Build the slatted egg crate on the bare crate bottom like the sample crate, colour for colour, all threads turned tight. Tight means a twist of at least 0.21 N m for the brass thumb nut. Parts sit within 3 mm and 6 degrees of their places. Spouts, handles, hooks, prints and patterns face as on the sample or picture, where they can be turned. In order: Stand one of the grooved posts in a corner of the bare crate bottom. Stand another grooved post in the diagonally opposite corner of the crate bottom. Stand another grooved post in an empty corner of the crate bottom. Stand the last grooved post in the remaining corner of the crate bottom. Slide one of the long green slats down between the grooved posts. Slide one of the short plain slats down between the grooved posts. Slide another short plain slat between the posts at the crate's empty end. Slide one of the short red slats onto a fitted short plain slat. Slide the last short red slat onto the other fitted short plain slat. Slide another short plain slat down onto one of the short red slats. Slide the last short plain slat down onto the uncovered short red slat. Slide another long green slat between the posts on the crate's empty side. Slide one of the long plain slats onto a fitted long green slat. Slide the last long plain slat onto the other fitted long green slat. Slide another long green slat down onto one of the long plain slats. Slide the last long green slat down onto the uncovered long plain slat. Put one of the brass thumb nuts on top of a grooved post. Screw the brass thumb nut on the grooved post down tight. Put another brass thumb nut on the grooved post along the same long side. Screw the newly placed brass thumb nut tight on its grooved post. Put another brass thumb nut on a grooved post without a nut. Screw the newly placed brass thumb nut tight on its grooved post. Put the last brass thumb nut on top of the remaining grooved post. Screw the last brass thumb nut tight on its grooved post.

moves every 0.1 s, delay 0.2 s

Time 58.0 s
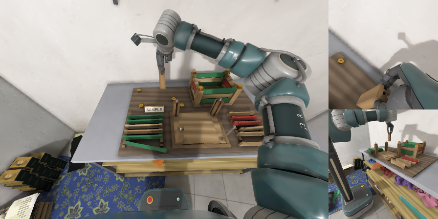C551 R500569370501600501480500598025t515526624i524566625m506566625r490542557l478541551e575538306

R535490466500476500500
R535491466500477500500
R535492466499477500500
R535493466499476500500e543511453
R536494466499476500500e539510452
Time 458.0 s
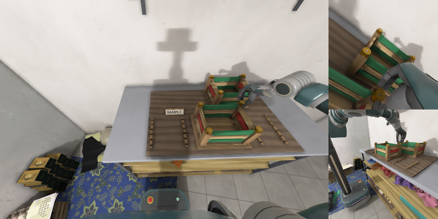C550 R604602349501600502488499599031t515524624i523569625m506570625r490540566l479539559e622549246

R498502501500458500500e496493516
R498501501500455500500
R498500501500453500500
R497502500499451499500e486493542
R498502500499449499500
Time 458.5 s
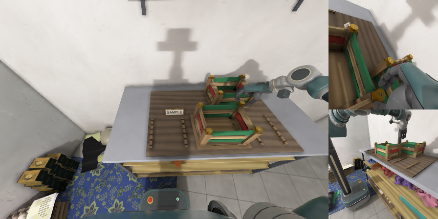C550 R604603349500600500421500562031t515524624i523569625m506570625r490540566l479539559e619546259

R498500501500449500500
R498502500499450500500
R499502500499453499500e472502544
R499502500499458499500
R499502500500464498500
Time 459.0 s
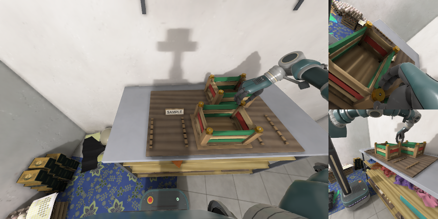C550 R604602348500600499403499475031t515524624i523569625m506570625r490540566l479539559e606543284

R499503500500472498500
R499502500499479499500
R499502500499487499500e493498507
R499502500500494499500
hold
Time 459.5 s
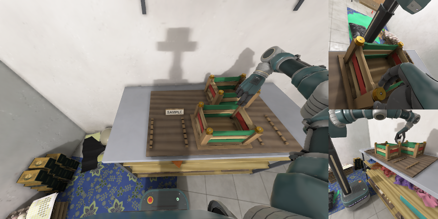C550 R605602348501600498430500429031t515524624i523569625m506570625r490540566l479539559e598543294

hold
hold
hold
hold
R497501500
hold
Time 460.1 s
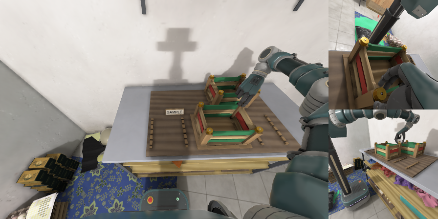C550 R605602348502600499432500427031t515524624i523569625m506570625r490540566l479539559e598543294

R498501500
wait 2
R499501500t500503500i500498500m500497500
Rt500505500i500496500m500495500
Rm500495500
R499501501500501500500t500504500i500496500m500495500
R498501501500507500500t500499500i500496500m500495500
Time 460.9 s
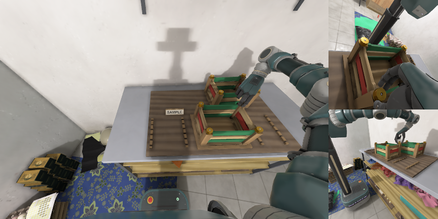C550 R605602348502600499432500427025t515527624i523567625m506566625r490540566l479539559e598543293

R498502500499514500500i500496500m500499500
R499502500499521500500t500505499i500499500m500498499
R499501500500528500500t501515497i499497499m500496498r500500498l500500498
R498501500500536500500t502519495i499496498m500493497r500500497
R498501500500542501500t503518495i499494498l501500497e527499461
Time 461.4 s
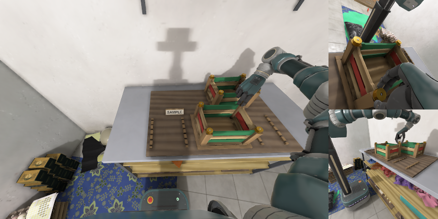C550 R605603348502600498416500445021t514527624i524564625m506563625r490540566l479539559e603543288

R497500500501546501500t504519494i499493498m500491496r500500497
R497500500501550500500t504521493i499492498m499490496r500500497l501501498
R497500500500552500500t505522492i499492497m499489495l500500498
R497500500500552500500r500500497l500500498
R497500501501549500500l500500498
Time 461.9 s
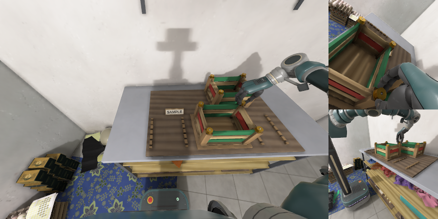C550 R604603348501600499403501525019t514530624i523563625m506564625r491540561l479540556e617543265

R497499501501547500500
R497499501501544500500t504521493r499501498l500501498
R498499501501541500500
R498499502501540500500
R498499502500539499500i499490497r500501499l500501499
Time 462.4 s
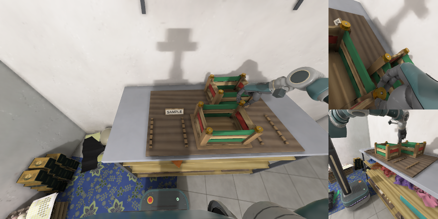C550 R604603348501600500457500590019t515530624i524564625m506564625r490541558l479540553e622548247

R498499501500539499500
R498500501500540499500
R498500501499544500500r500501499e498494508
R498500501499547500500
R497500501499550499500e493486527
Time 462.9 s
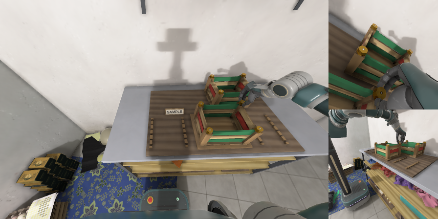C550 R604602348501600501529499596018t515530624i524564625m506563625r490542557l478541552e621547248

R497500501499551499500
R497501502499552499500
R498501502499553500500e483488539
R498501502499553500500
R498501502499552500500
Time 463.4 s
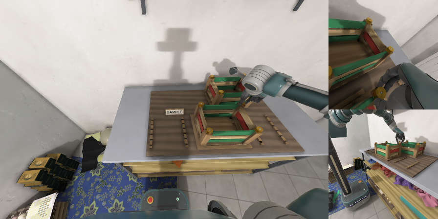C550 R604603348502600501594498533018t515531624i524564625m506563625r490542556l478541551e614540271

R499501501499550500500e483499527
R499501501499547500500
R500500501499541500500
R500501501499534500500
R500501501500525500500e495498506
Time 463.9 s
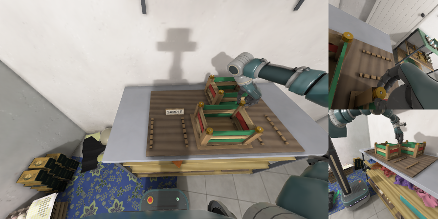C550 R604602348502600499584498446018t516530624i524564625m506563625r490542556l478541551e603539287

R500501501500518500500
R500501500500509500500
hold
R500500500500500500500
hold
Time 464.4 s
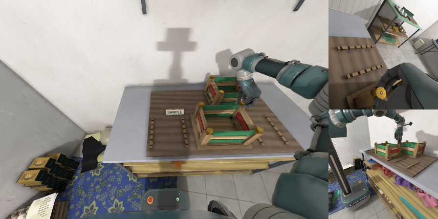C550 R605603348502600499560498420018t516530624i524564625m506563625r490542556l478541551e600539291

Rt501515496i498493498m500493498
R499501501t500504499i499498499m500498499
R499500501500498500500t500499500i500501500m500501500
R499500501500491500500t500499500i501502500m500502500
R499500501500482500500t500499500i501502500m500503500e510493488
R498500501499472500500t500499500i500503500m500503500
R497500501499465500500t500497500m500503500
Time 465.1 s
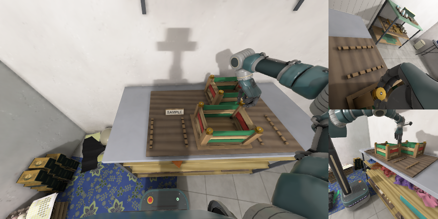C550 R605602348501600499567499426022t515527624i524565625m506564625r490542556l478541551e601538290

R498501501500457500500m500503500r500499501l500499501
R498501501500452500500i500501500m500503500r500500503
R498501500500450499500i500501500r500499503l501498505e528503456
R499501501500450499500r500499507l501499505
R499501501500450500500l500499503
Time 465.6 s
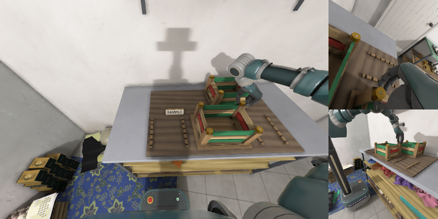C550 R604602348502600499600498491029t515524624i524568625m506568625r490542558l478541552e610536277

R500501501500450500500i500501500m501501500l500500502
R501501502501450500500r500500502l500500502
R501500502501450500500r500500502
R500500502501452500500
R500501503501454500500l500500501
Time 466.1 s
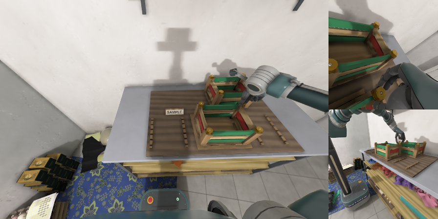C550 R604602348503600500566498575030t515524624i524569625m507570625r490541565l478539558e620544254

R500501503501457501500
R499501502501459501500
R499500502501460501500l501500501
R498501502500461501500
R498501502500462500500
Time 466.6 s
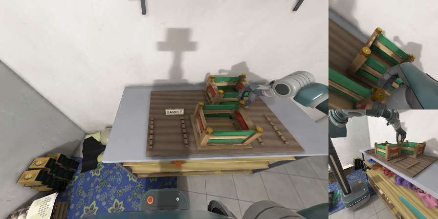C550 R604602349502600502489499599030t515524624i524570625m507570625r490541566l478539559e622549245

R498501501500460500500
R498501500499456500500
R497501500500453500500
R497502500500451500500
R498502500500450499500e483494545
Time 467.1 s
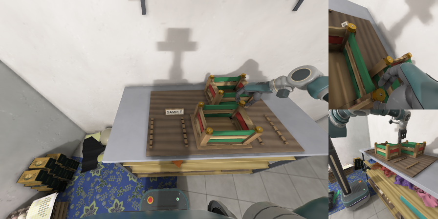C550 R604602348500600500424500565031t515524624i524570625m507570625r490541566l479539560e619546258

R498502501499449499500
R499500501499450499500
R499502500499453500500
R499502500499457499500
R499502500500463499500e478498529
